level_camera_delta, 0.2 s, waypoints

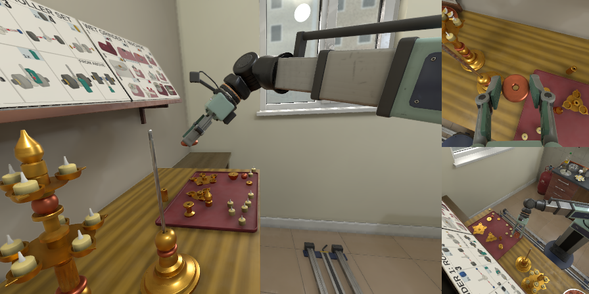R -87 100 504, -73 67 -12, -17 0 99, 44. Camera 403, -1 25 97, 100 6 0

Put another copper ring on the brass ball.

R480452447500500501490
